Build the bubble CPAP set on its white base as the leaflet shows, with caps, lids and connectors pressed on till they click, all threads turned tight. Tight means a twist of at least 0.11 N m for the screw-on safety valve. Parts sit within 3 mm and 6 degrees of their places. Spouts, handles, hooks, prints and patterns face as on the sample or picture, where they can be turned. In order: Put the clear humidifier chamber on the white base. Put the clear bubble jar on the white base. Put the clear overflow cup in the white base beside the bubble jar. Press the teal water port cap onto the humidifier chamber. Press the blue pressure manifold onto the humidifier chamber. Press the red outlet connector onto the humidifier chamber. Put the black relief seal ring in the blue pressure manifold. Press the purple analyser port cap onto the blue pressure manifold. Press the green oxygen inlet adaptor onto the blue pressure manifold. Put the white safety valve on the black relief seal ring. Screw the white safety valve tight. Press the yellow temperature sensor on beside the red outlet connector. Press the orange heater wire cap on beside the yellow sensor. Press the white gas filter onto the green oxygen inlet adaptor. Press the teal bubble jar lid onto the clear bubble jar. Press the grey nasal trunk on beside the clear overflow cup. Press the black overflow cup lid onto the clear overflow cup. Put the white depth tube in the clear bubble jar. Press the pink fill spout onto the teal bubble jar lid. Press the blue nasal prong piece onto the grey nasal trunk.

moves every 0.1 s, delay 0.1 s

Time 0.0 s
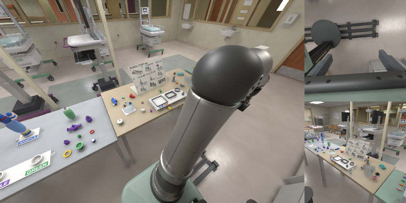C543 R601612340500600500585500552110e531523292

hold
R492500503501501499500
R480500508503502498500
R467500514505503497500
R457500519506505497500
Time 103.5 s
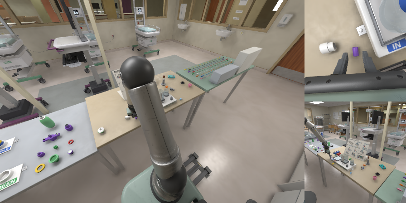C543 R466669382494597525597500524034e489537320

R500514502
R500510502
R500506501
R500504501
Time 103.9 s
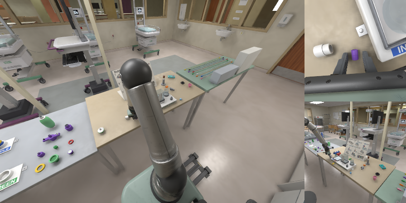C543 R466674383494597525597500524034e487540324

hold
hold
R500500500500499499466
hold
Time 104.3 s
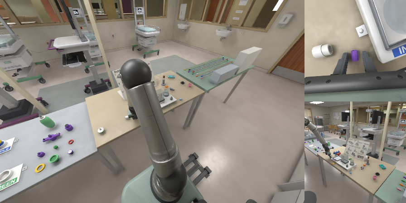C543 R466675383494597525597500524034e487541325

R500500500500500500500
hold
hold
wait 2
R500486499501499499500
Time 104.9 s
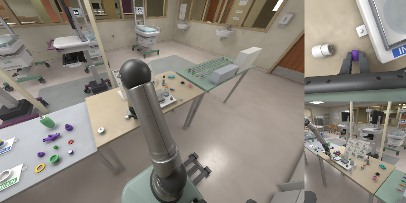C543 R466675383494597525597500525015e486541325

R502472499501497496500
R505463502501491488500
R507459508501484481500
R507457511500482477500
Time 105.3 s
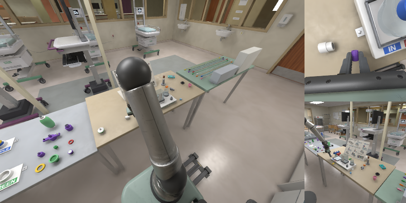C543 R467665383500597526594491532015e486536316

R508459513499482476500
R508464513498482476500
R508468512496482476500
R507473511495483476500
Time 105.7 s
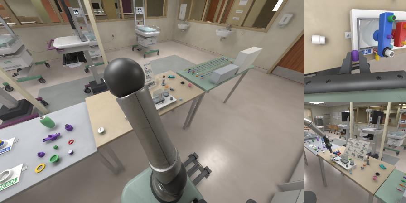C543 R471646388526592528573462556015e482534308

R507478512494484476500
R507482512492484476500
R508485511491485476500
R507489511490486476500
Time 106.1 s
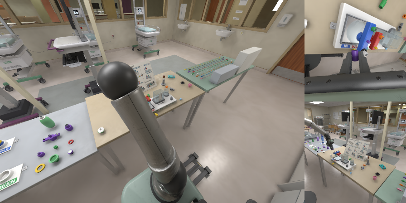C543 R474636393551581529539448576015e477537310

R507492511489486476500
R506495511488487476500
R506496511487489476500
R506498511486490476500
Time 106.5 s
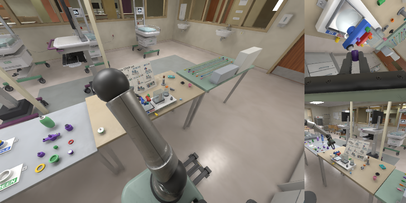C543 R477632398572563530503455589015e469544314

R506499511486491476500
R506501511485492477500
R505504510485494478500
R504509508488495482500
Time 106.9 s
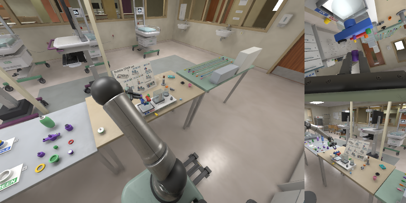C543 R480631403587541529477480595015e461554321

R503512506491497487500
R502508503495499493500
hold
hold
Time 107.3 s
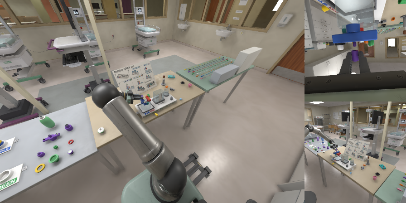C543 R481635406592526528471499596015e456563325

hold
hold
R500501501500499500500
R500502502
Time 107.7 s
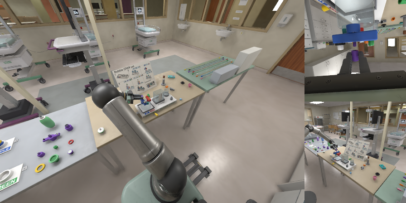C543 R481635406592526529470500596015e456563325

R501504501
R501505500
R500505500
R499505500
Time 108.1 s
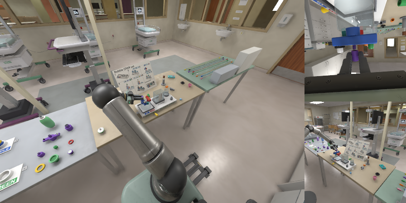C543 R481637406592526529470500595015e456564326

R500506500
R500506500
R500506500
R500506500
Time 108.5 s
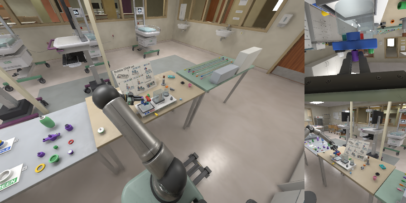C543 R481639406592526529470500595015e455566326

R500506500
R500508500
R500510501
R500512501
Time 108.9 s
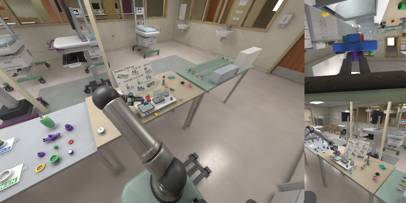C543 R481640407592525529470500595015e455567327

R500515501
R500517501499499502500
R500501501499500501500
hold
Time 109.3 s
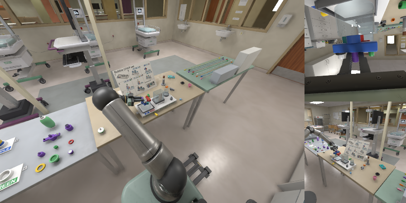C543 R481641407593522529470499595015e454568328

hold
R499500500500499502500
hold
hold
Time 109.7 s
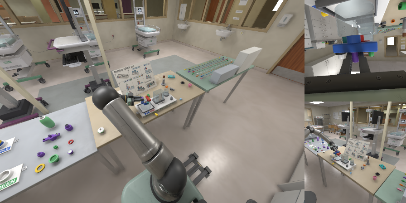C543 R481640406593524529470500595015e455567327

hold
R500500500500500501510
R500501500500500501509
hold
hold
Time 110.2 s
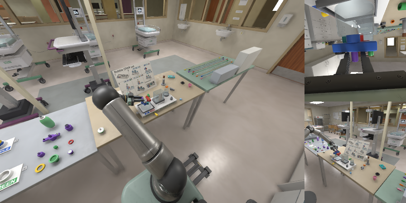C543 R481640406592525529470500595024e455567327

R496499499
R485496496
R476495495496499502516
R476499499486497506500
